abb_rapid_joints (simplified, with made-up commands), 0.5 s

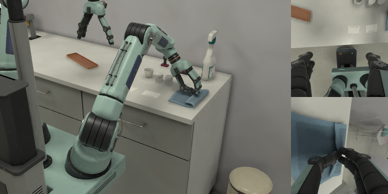R joints -23 49 -23 73 -70 88 88, 699 -326 42, 1 -64 -77, 2 -77 64, 0, tips 0 -7 177, 15 7 179, -15 7 178. L joints -25 17 3 78 -57 116 79, 513 140 285, 0 0 -100, 0 -100 0, 152, tips 0 92 177, 15 -91 178, -15 -91 178. Torso joints 437. Camera -684 -843 766, 77 44 -46, 51 -86 2
T_ROB_R: MoveAbsJ [-23.4,49.5,-23.1,73.2,-70.1,87.8,87.9], v10, fine, tool0;
T_ROB_R: g_MoveTo 0.0;
T_ROB_R: Set_thumb [0.0,-7.4,177.3];
T_ROB_R: Set_index [15.2,6.9,178.7];
T_ROB_R: Set_middle [-15.2,6.5,178.3];
T_ROB_L: MoveAbsJ [-25.1,16.8,2.5,78.0,-57.3,116.2,78.8], v10, fine, tool0;
T_ROB_L: g_MoveTo 152.3;
T_ROB_L: Set_thumb [0.0,92.1,176.6];
T_ROB_L: Set_index [15.2,-90.6,178.0];
T_ROB_L: Set_middle [-15.2,-90.6,178.0];
Set_torso [437.5];

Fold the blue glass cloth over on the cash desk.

T_ROB_R: MoveAbsJ [-24.5,49.7,-22.9,72.3,-69.6,89.5,87.1], v40, fine, tool0;
T_ROB_R: g_MoveTo 0.2;
T_ROB_R: Set_thumb [0.0,-10.7,176.1];
T_ROB_R: Set_index [15.2,9.2,177.5];
T_ROB_R: Set_middle [-15.2,9.8,178.2];
T_ROB_L: MoveAbsJ [-25.1,16.7,2.5,78.0,-57.3,116.2,78.8], v10, fine, tool0;
